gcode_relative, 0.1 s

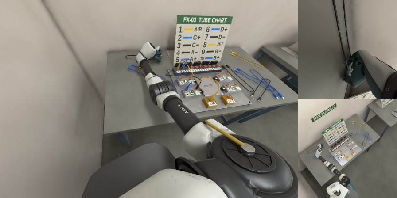R 713 -462 2, -17 -69 -71, 97 -25 1, 3, tips 17 33 107, 18 60 108, 7 44 75, -10 40 66, -21 40 60. Base. Head -27 48. Camera 143 -38 487, 46 -30 -84, -45 -89 8

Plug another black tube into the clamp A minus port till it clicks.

G91 G1 X0.0 Y-0.2 Z-0.3 A0.0 B0.0 C0.0 S0.0
M100 (index) 0.6 -0.9 -0.4
